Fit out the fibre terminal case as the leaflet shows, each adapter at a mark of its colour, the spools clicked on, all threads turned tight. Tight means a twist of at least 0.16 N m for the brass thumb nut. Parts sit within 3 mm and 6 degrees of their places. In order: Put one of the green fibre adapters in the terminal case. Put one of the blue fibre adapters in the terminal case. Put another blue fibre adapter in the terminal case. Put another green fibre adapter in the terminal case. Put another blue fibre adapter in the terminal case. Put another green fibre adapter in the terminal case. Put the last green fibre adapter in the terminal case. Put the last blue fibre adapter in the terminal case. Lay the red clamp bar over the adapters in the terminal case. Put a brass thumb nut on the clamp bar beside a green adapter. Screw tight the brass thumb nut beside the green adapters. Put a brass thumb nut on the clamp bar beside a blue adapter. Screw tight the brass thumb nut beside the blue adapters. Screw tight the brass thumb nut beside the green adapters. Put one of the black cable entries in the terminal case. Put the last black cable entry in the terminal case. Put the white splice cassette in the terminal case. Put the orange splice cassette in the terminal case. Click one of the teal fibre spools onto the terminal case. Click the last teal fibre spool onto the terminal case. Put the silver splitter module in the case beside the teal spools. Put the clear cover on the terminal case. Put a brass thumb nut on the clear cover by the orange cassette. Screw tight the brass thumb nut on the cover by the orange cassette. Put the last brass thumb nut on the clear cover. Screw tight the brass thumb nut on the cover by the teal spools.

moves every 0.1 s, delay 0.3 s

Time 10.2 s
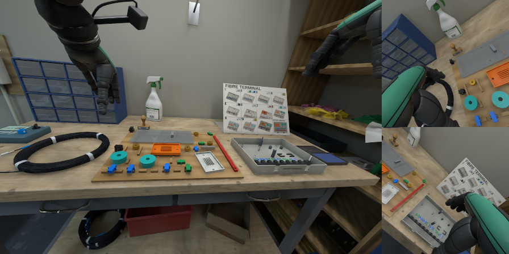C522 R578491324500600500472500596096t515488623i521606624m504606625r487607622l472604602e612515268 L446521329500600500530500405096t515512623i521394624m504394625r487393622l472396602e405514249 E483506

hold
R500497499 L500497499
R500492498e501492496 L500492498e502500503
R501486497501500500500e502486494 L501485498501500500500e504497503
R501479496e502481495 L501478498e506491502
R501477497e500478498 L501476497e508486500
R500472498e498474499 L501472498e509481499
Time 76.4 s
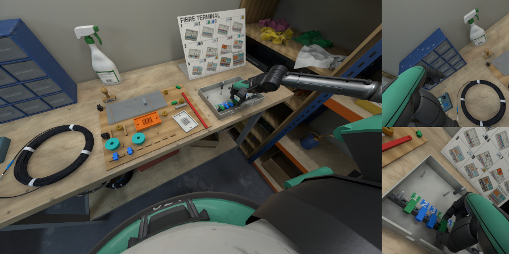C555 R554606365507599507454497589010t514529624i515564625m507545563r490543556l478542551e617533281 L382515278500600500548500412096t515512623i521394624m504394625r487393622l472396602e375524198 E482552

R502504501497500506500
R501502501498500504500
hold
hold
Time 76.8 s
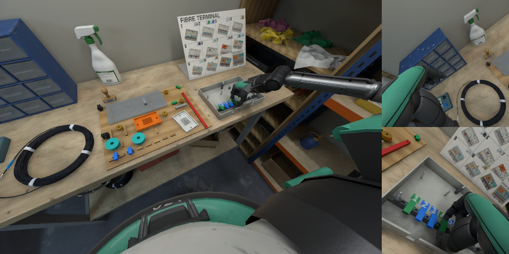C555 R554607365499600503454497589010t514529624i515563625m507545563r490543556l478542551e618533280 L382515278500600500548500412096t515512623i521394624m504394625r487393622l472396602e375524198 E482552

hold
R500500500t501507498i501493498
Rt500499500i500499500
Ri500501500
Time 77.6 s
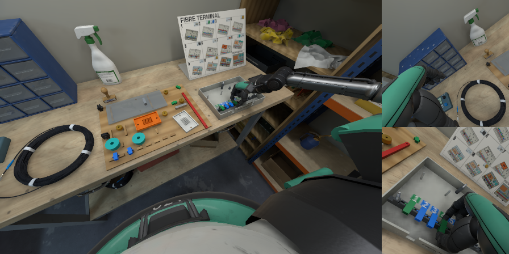C555 R554608365495600501454497589013t515526624i515564625m507545563r490543556l478542551e618533280 L382515278500600500548500412096t515512623i521394624m504394625r487393622l472396602e375524198 E482552

Rm500499503r500499502l500499501
Ri500502500m500499507r500496503l501498505
Rm499499509r500499505l500499504
Ri500502500r500499504l501498504
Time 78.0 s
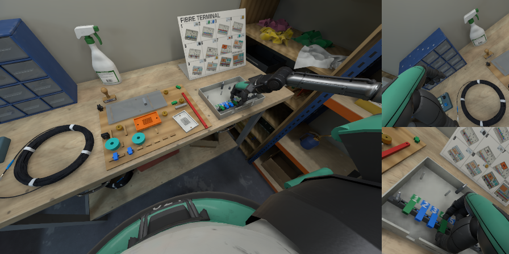C555 R554608365495600501454497589015t515525624i515567625m507545563r490543556l478542551e618533280 L382515278500600500548500412096t515512623i521394624m504394625r487393622l472396602e375524198 E482552

R501499499m500500502r499501505l501499504
R501497499t501498500i500502500m500500502r500499505l501499504
R500494499m500500502r500499504l500501503
R500492499t501495501i500503501r500500502l500500502
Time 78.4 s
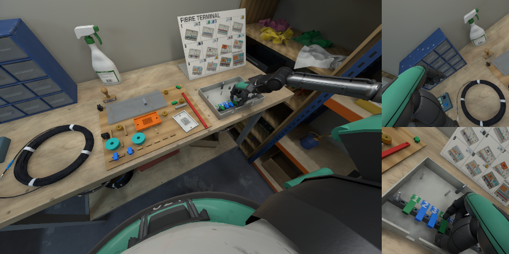C555 R554608365495600501454497589018t515523624i515570625m506543571r490541560l478540555e618533280 L382515278500600500548500412096t515512623i521394624m504394625r487393622l472396602e375524198 E482552

R500490500t500497501m500500502r500500501
R497484498i500501500r500500501
R491477495
R479477487
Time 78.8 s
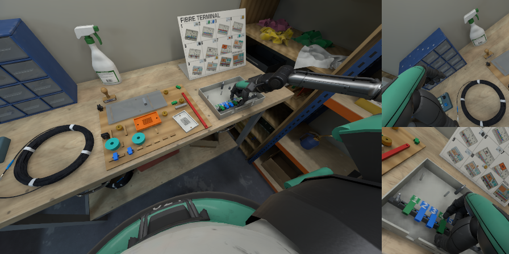C555 R554606365495600501454497589021t515521624i515572625m506543573r490540565l479539559e618533279 L382515278500600500548500412096t515512623i521394624m504394625r487393622l472396602e375524198 E482552

R463483479500500499500
R453491473
R449496471499500499500
R450499470e490502522
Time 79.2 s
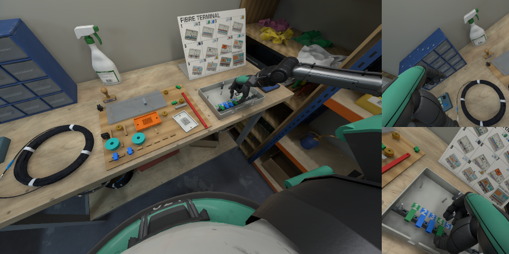C555 R550598362495600501454496589024t515519625i515573625m506543574r490540566l479539560e619532278 L382515278500600500548500412096t515512623i521394624m504394625r487393622l472396602e375524198 E482552

R450501470499499499500e485501527
R450500471
R450500470
R450500470499500499500
